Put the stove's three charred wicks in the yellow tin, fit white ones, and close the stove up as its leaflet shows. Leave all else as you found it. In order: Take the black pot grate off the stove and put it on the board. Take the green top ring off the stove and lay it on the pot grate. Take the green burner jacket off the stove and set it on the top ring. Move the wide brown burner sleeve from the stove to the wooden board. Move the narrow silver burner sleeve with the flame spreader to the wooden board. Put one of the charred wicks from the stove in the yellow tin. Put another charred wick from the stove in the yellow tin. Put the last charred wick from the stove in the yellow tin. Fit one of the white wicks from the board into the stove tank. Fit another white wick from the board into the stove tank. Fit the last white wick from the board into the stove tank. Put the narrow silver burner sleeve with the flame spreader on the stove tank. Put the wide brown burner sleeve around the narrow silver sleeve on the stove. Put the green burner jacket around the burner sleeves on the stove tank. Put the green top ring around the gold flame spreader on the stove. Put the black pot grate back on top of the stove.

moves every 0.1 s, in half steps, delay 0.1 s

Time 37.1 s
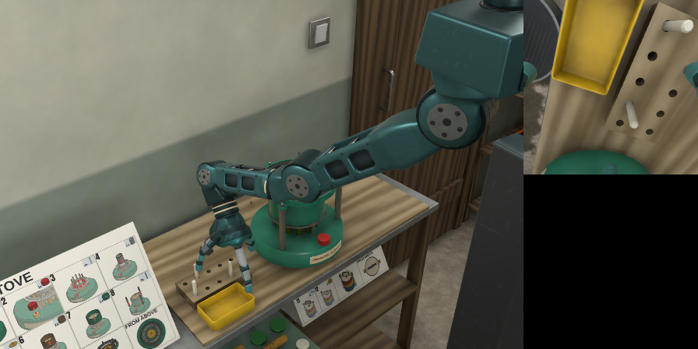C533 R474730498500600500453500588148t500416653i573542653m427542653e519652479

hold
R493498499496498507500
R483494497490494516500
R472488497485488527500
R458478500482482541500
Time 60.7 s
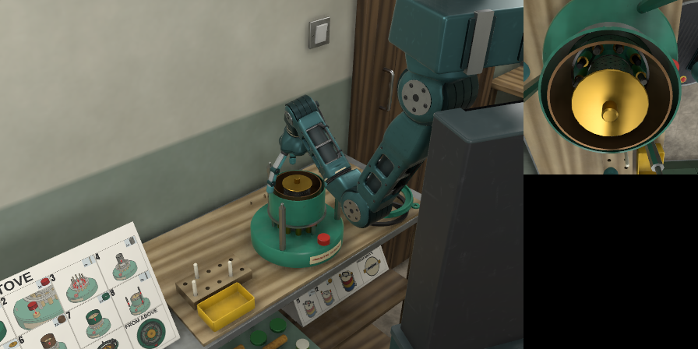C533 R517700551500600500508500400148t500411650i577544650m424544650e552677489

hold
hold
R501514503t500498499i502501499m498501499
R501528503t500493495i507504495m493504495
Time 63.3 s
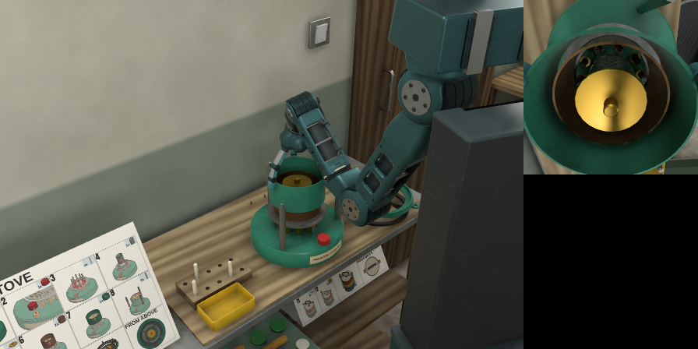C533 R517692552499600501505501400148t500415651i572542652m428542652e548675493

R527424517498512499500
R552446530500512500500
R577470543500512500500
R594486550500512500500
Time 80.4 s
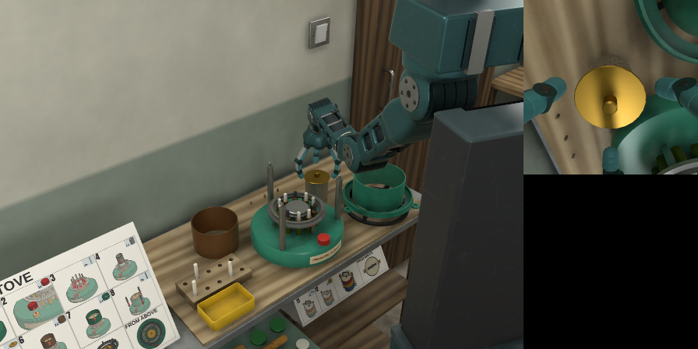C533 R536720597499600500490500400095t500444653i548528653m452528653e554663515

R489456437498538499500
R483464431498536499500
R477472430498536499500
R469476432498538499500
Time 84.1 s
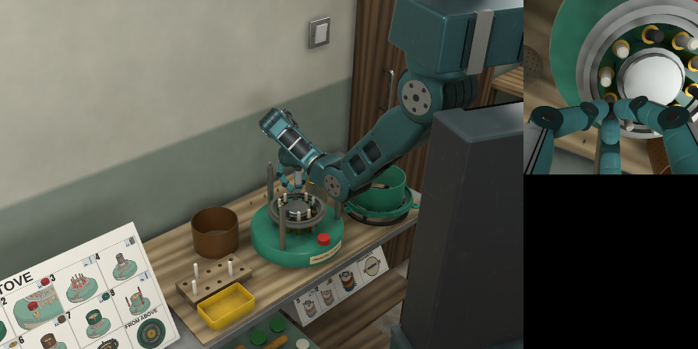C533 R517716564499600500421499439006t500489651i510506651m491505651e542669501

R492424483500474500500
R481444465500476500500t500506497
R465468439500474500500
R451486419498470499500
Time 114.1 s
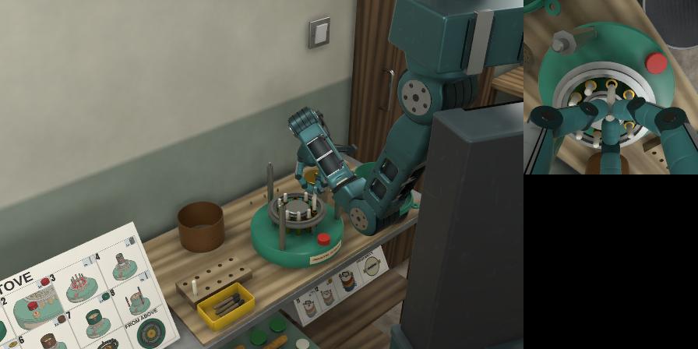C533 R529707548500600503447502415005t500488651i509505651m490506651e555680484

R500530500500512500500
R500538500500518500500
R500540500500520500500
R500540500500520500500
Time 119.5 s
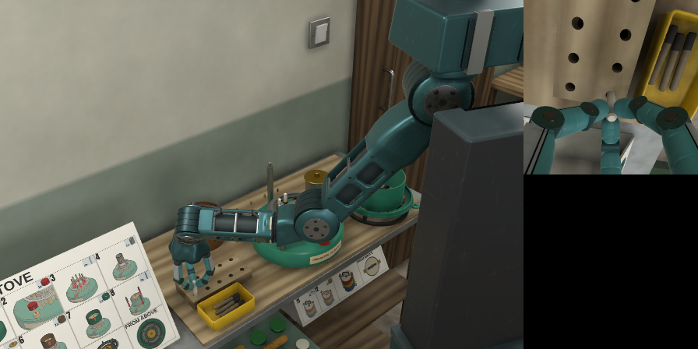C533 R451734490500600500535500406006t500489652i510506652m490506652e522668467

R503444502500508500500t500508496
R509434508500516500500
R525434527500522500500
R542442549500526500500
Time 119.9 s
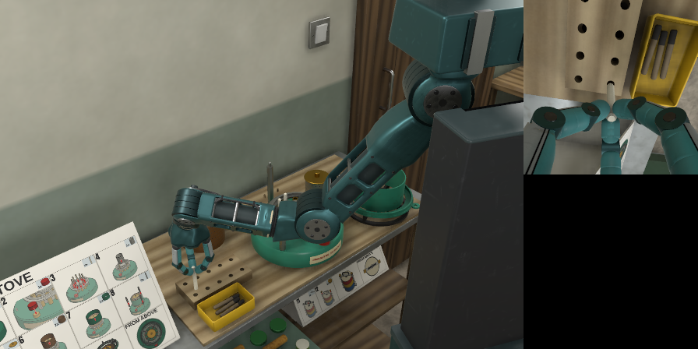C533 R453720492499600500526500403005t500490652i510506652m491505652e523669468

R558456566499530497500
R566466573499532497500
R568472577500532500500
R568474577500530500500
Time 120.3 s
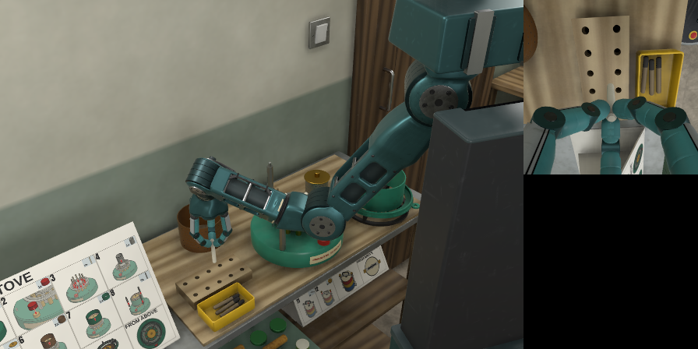C533 R465712505500600500506500400005t500490652i510506652m491505652e527671472

R568476577501530498500
R571476576501532498500
R570476578501532498500
R568476577501532498500
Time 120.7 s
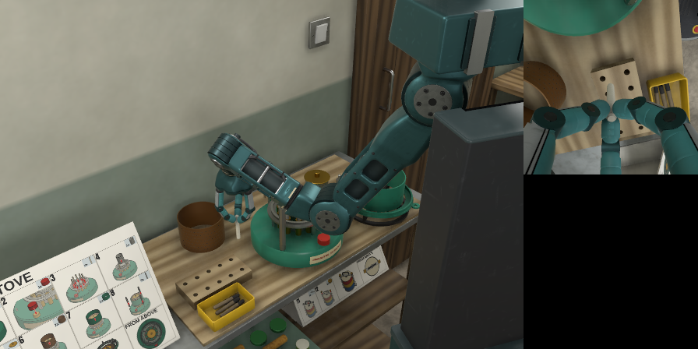C533 R479707522499600500483500401005t500490652i510506652m491505652e532673478

R568476577501532498500
R570476578500530500500
R570478578500530500500
R570480578499532497500
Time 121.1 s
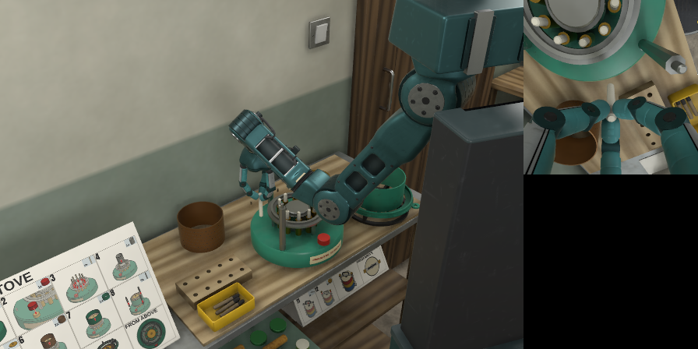C533 R496701541499600500458499409005t500490652i510506652m491505652e537672488

R570484578499532497500
R568486577500530500500
R566492573500528500500
R558500566501526498500
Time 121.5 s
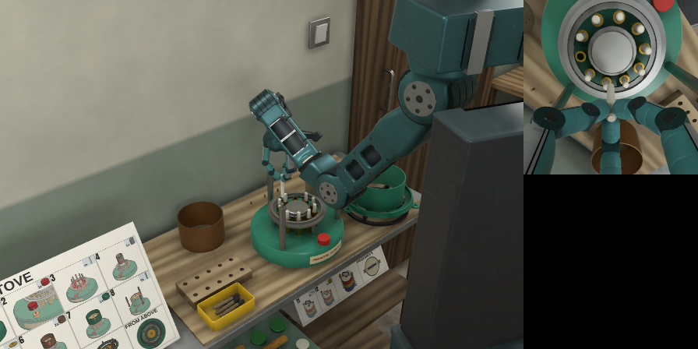C533 R511698557499600499439499421005t500490652i510506652m491505652e539669499

R542516547501522498500
R525528527503516499500
R510534511503510499500
R502532501
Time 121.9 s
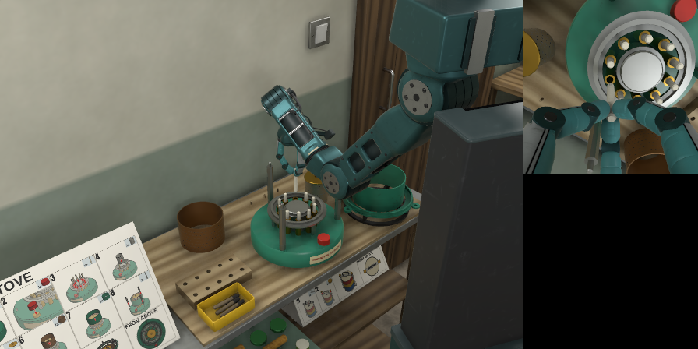C533 R517703564500600500429500430005t500490652i510506652m491505652e542668502

R498520499500502500500
hold
hold
hold
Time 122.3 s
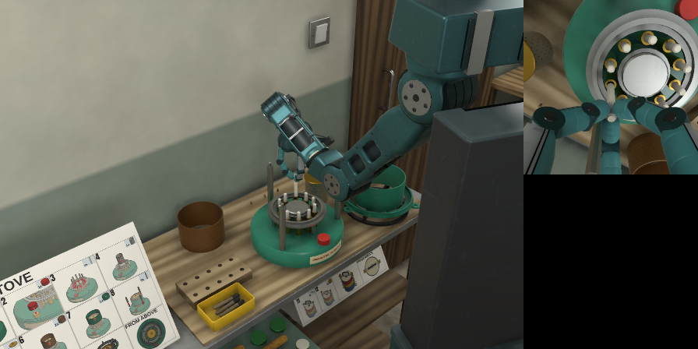C533 R517706564500600500428500430005t500490652i510506652m491505652e542668501

R500502500
R500506500501500503500
R498514499
R500520500501504503500
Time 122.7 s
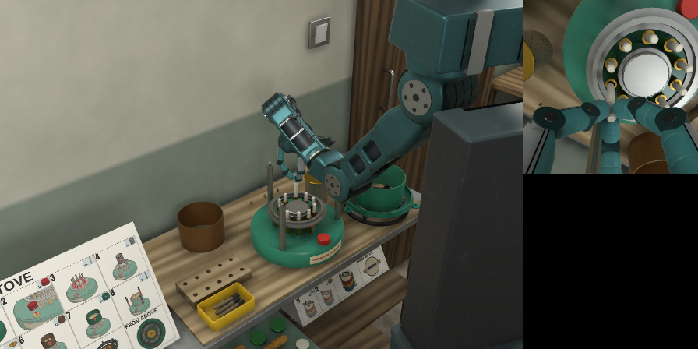C533 R517707564499600500428499430005t500490652i510506652m491505652e542669501

R500530500500510500500
R500536500500514500500
R500540500500516500500
R500540500500516500500
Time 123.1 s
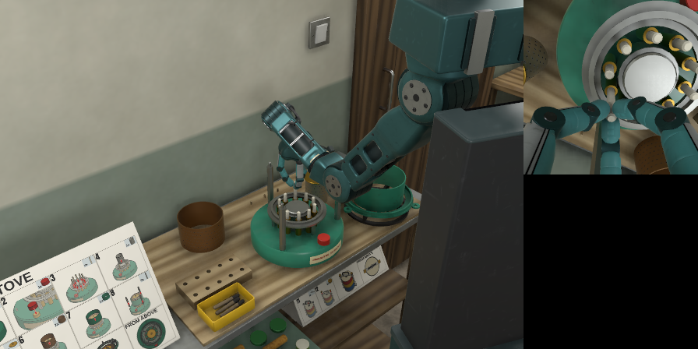C533 R517714564498600500423499436005t500490652i510506652m491505652e543669501

R500534500500510500500
R500526500
R500514500
hold
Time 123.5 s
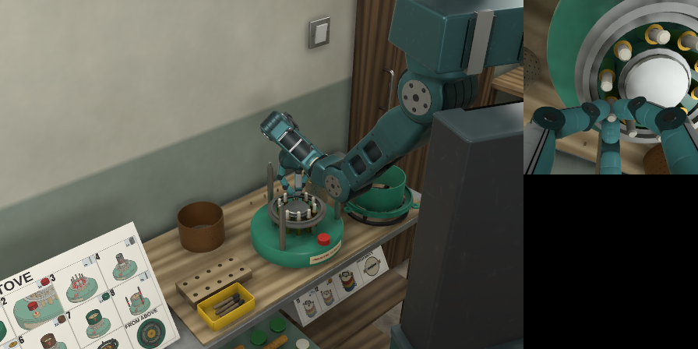C533 R517720564498600500420499441005t500490652i510506652m491505652e543669501

R500500500
hold
Rt500505498i493496497m508495496
Rt500502499i498498499m503498499
R500498500t500499500i501500500m499500500
Rt500499500i501501500m499501500
R500494500t500498500i502501500m498501500
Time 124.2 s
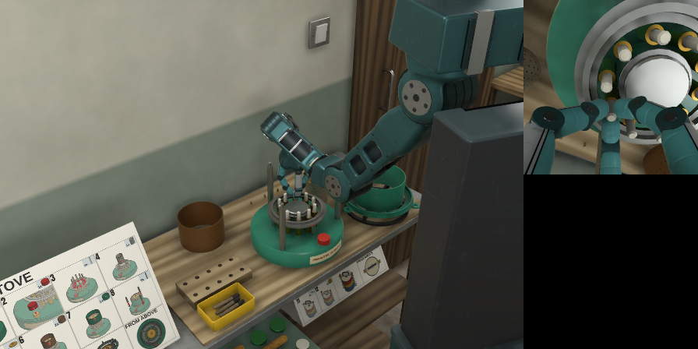C533 R517720564498600500420499441008t500488652i511506652m489506652e543669501

R500476500500496500500t500498500m498501500
R500454500500490500500t500494500i505503500m495503500
R500436500500480500500t500488500i510506500m490506500
R503428499501470498500t500484500i514508500m486508500
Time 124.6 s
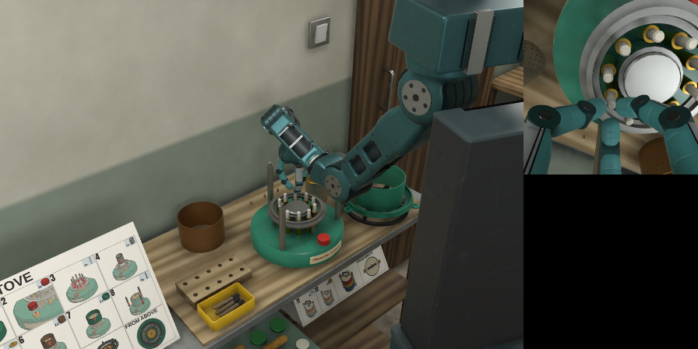C533 R517714564498600500423499436015t500484652i514508652m486508652e543669501

R503432502501468498500t500482500i517510500m484509500
R505446510500472500500t500481500i517510500m483510500
R514472530500472500500t500481500i517510500m483510500
R526496549500470500500t500481500i517510500m483510500
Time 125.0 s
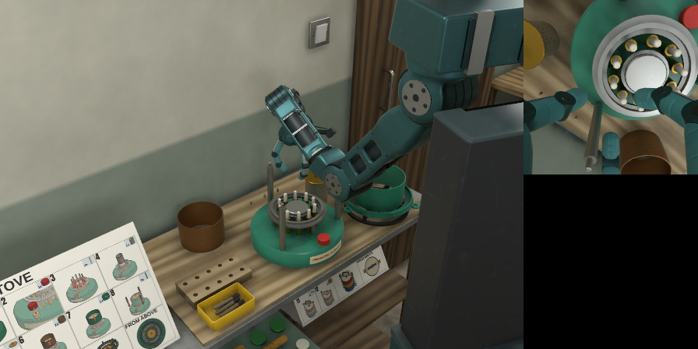C533 R518700567499600500441500419063t500459652i534520652m466520652e543668502

R533514560500466500500t500482500i517510500m483510500
R535524566501464498500t500487500
R535530566501464498500
R534532563501464498500
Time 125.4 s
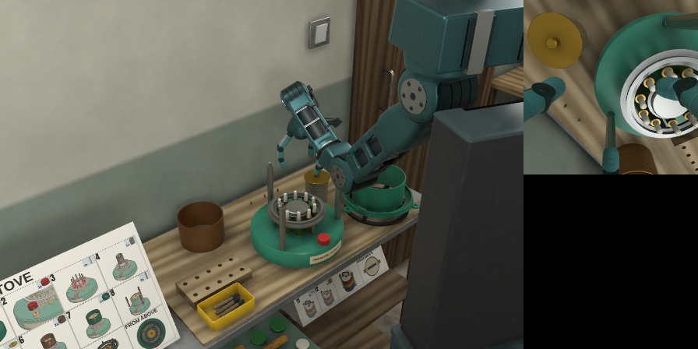C533 R526705580500600499464499407100t500441652i550529652m450529653e548667508

R534536563502464501500
R532540562502464501500
R530546558502464501500
R527552552502464501500
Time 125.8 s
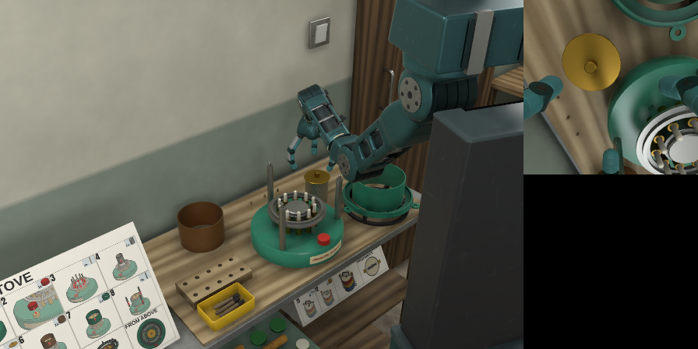C533 R533713593500600499490499400101t500441652i551530652m449529652e553663515

R519558535502464501500
R508556517502468501500
R504536505502482501500
R500514500502494501500
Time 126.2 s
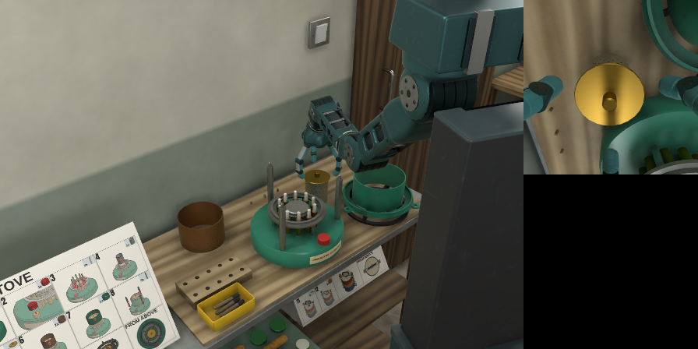C533 R536724599500600499512499401101t500441652i551530652m449529652e556661518

hold
hold
R500528500t500504500i497498500m502499500
R499558502t500509500i492496500m507496500
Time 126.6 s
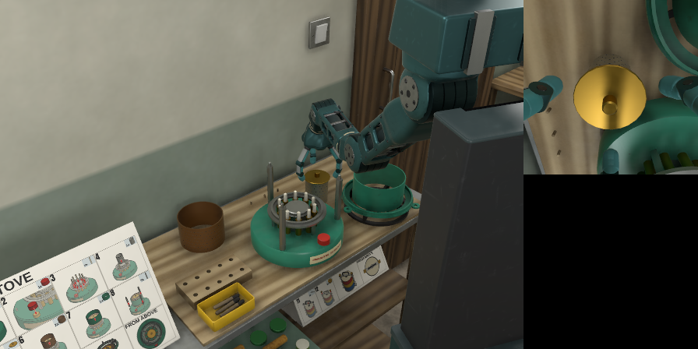C533 R535726598500600500512500401101t500441652i551529652m449529652e556661518

R499562502t500513500i489494500m510494500
R499548502i489494500m510494500
R500528500t500511500i490494500m510494500
R501510498t500511500i490494500m510494500
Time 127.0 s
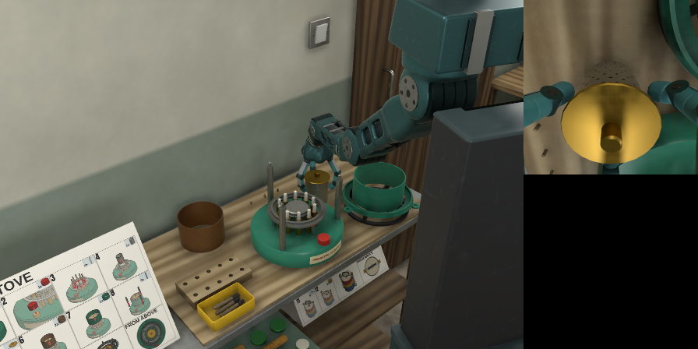C533 R535736599500600500512500401077t500453652i541523652m459524652e555659521

R500502500t500502500i497498500m503498500
R501504498t500504499i494497499m505497499
Rt500508498i489494497m509495497
R500502500t500509498i488493497m510494497
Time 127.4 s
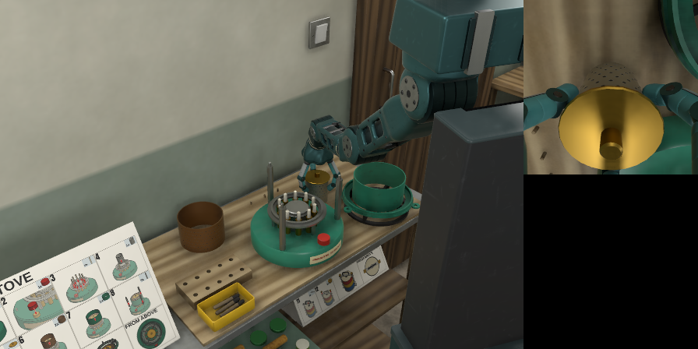C533 R535737599500600500512500401067t500457652i536521652m465520652e555658521

R500486500t500512498i486492497m512493497
R499462497500502500500m511494498
R496432491500504500500
R493412481500506500500
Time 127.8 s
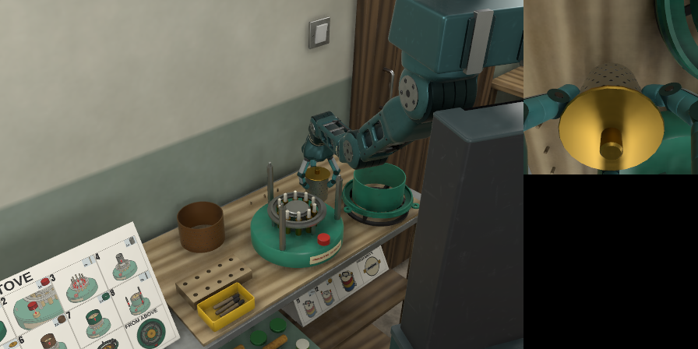C533 R535730598500600500510500401066t500458652i536521652m465520652e555662517

R487406464
R480412448500500500500
R474422435
R469432425498496499500
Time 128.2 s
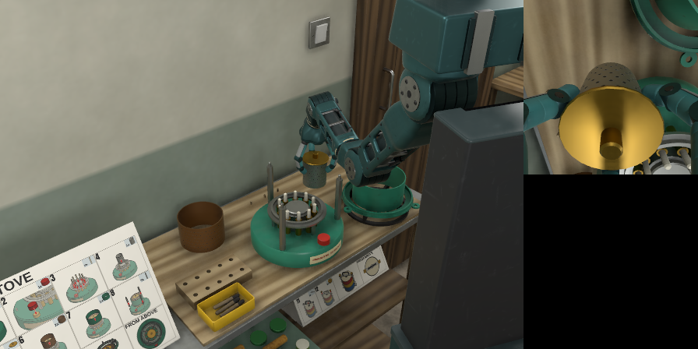C533 R531711588499600501509501400066t500458652i536521652m465520652e555668509

R467444416498494499500
R465454411
R464462405498496499500
R464468405498496499500
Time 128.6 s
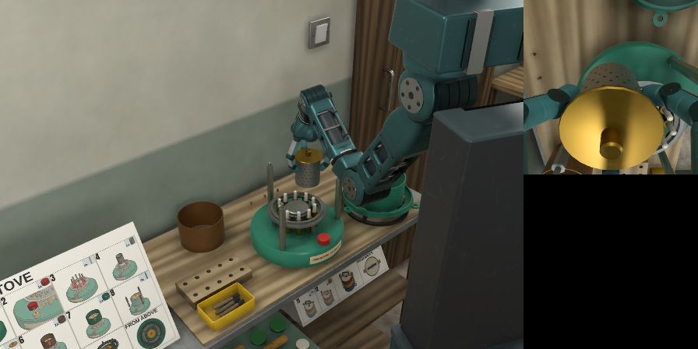C533 R524701569500600501513501401066t500458652i536521652m465520652e553674498

R465478411497496501500
R468492422497496501500
R477516446498496499500
R487534471
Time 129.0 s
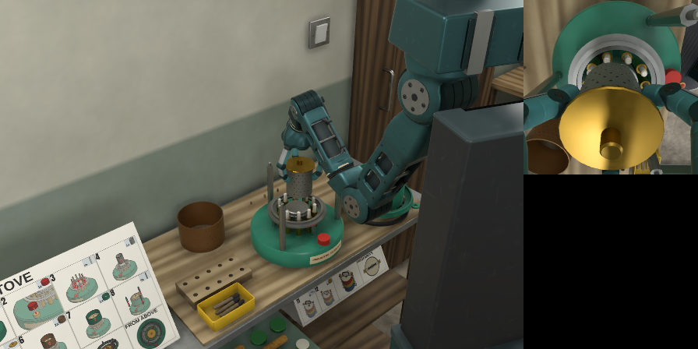C533 R518699554500600501515501401066t500458652i536521652m465520652e552677491

R496540488i487491496
R499534497i487491496
R500518500i487491496
Ri487491496
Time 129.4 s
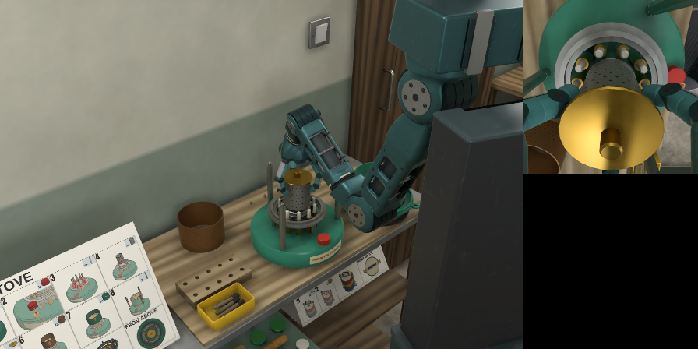C533 R517707551500600500516500401066t500458652i536521652m465520652e554679486

Ri487491496
Ri487491496
R500500500i487491496
R498504499i487491496
R499506497503500499500i487491496
R499510497i488491496
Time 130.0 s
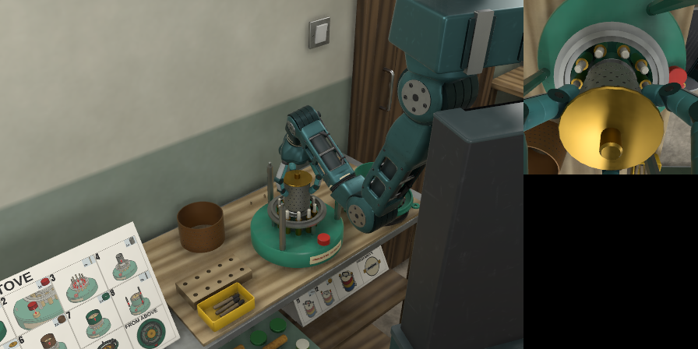C533 R517707551500600501516500401066t500458652i536521652m465520652e554679485

R498512499i488491496
R500514500i488491496
R500514500i488490496
R500510500i488490497
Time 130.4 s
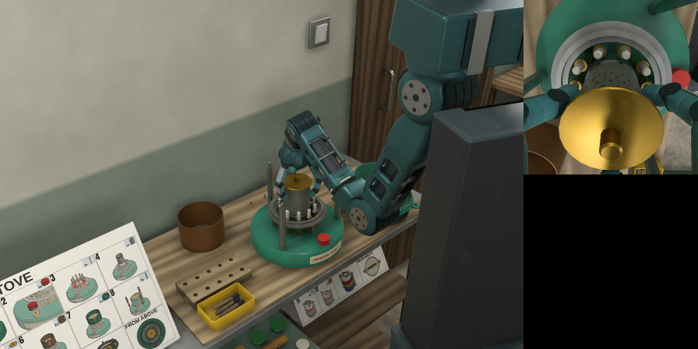C533 R517710551500600502516501401066t500458652i536521652m465520652e555680484

R500502500i488490497
Ri488490497
Ri488490497
Rt500508498i491493498m508495498
Rt500503500i497497500m503498500
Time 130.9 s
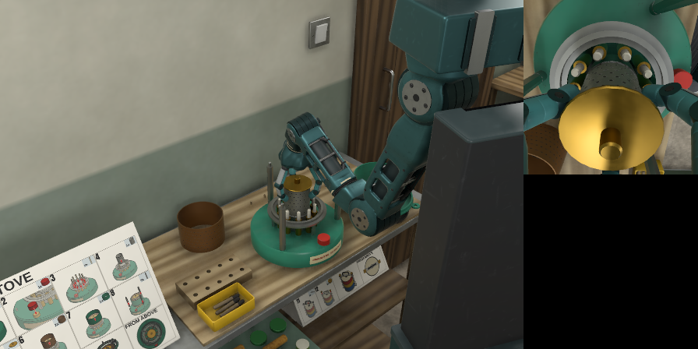C533 R517711551500600501516501401067t500457653i537521652m465520652e555680484

Rt500499500i501500500m499500500
R500498500t500499500m499501500
Rt500498500i502501500m498501500
R500498500t500498500i502501500m498501500
R500492500t500495500i505503500m494503500
R500474500500498500500t500490500i509505500m490506500
R500452500t500486500i513508500m486508500
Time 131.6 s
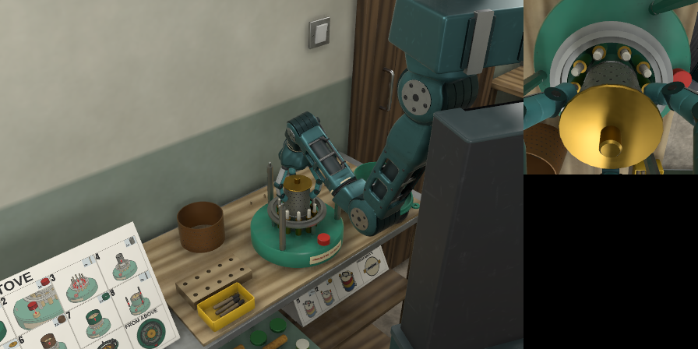C533 R517709551500600501516501401076t500453653i540523652m461523652e555679485

R497438501500498500500t500483500i515509500m484509500
R490434501498496499500t500482500i516509500m483510500
R466444502498496499500t500480500i517510500m483510500
R440458503498496499500t500481500i517510500m483510500
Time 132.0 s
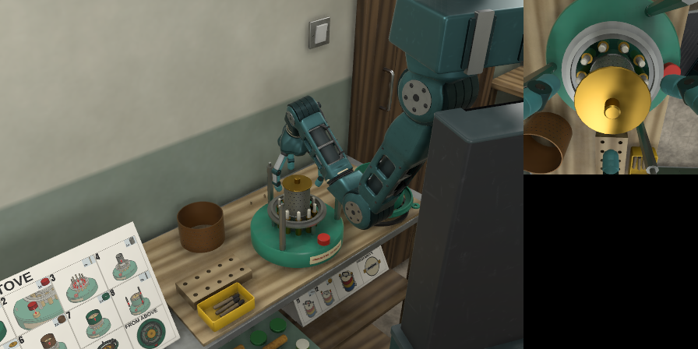C533 R515696551500600501518501402117t500432653i558533653m442533653e549676490

R414474503498496499500t500484498i516509498m484509498
R399486504500494500500t500488496i512507496m488507496
R395494504499494502500t500492497
R394498505499494502500t500495498i503502498
